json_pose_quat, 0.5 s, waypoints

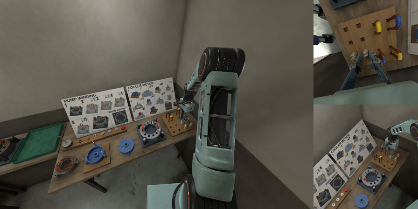R 532 -103 59, 0 0 -100, 94 33 0, 24. Base. Camera 4 131 696, 74 -4 -67, -5 -100 0
{"arm": {"position": [0.532, -0.103, 0.059], "rotation": [0.001, -0.577, -0.817, 0.000], "gripper": 0.024}, "base": [0.000, 0.000, 0.000]}

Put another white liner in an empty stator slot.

{"arm": {"position": [0.532, -0.103, 0.052], "rotation": [0.001, -0.577, -0.816, 0.000], "gripper": 0.007}}
